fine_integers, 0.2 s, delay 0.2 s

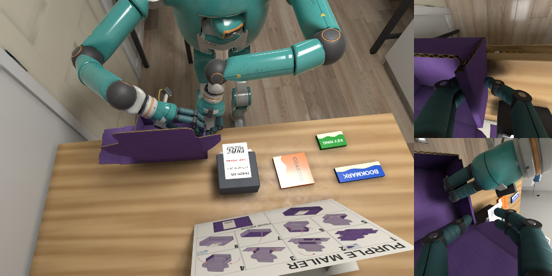R 558 -97 132, 7 72 -68, 7 68 73, 39, tips 0 -29 145, 12 27 147, -12 28 147. L 521 -75 30, 32 -22 -92, 9 98 -20, 6, tips 0 11 144, 12 -12 146, -12 -11 145. Base. Camera 921 -18 789, -45 -6 -89, 1 100 -8
55817,-9673,13150,1478,28440,12298,3894,0,-2853,14528,1152,2746,14680,-1152,2756,14663,52125,-7485,3017,850,27886,-2998,583,0,1136,14432,1152,-1243,14564,-1151,-1069,14534,0,0,0

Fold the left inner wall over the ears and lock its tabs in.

56381,-4820,11840,1631,28280,12442,3958,0,-2898,14537,1152,2794,14690,-1152,2803,14672,52128,-7491,3054,847,27881,-3014,0,0,847,14333,1151,-1107,14432,-1151,-512,14291,-1,-6,-2
